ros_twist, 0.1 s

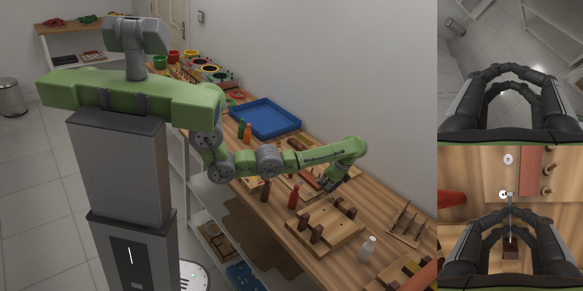R 263 -667 80, 14 15 -98, 72 -70 -1, 0, tips 19 -8 146, 18 9 147, -18 8 147, -18 -8 146. L 460 418 183, 62 35 -70, 12 -93 -35, 0, tips 18 6 141, 18 -3 142, -18 -4 141, -18 4 142. Base. Camera -744 -408 961, 79 16 -59, 22 -97 4

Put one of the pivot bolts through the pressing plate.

right_twist: {linear: {x: -0.017, y: -0.018, z: -0.001}, angular: {x: 0.00, y: -0.06, z: 0.00}}
right_gripper: {position: 0.000}
right_thumb: {thumb_x: 0.000, thumb_y: 0.000, thumb_z: 0.000}
right_index: {index_x: 0.000, index_y: 0.000, index_z: 0.000}
right_middle: {middle_x: 0.000, middle_y: 0.000, middle_z: 0.000}
right_ring: {ring_x: 0.000, ring_y: 0.000, ring_z: 0.000}
left_twist: {linear: {x: 0.000, y: 0.000, z: 0.000}, angular: {x: 0.00, y: 0.00, z: 0.00}}
left_gripper: {position: 0.000}
left_thumb: {thumb_x: 0.000, thumb_y: 0.052, thumb_z: 0.054}
left_index: {index_x: 0.000, index_y: -0.063, index_z: 0.090}
left_middle: {middle_x: 0.000, middle_y: -0.058, middle_z: 0.086}
left_ring: {ring_x: 0.000, ring_y: 0.059, ring_z: 0.087}
cmd_vel: {linear: {x: 0.000, y: 0.000}, angular: {z: 0.00}}
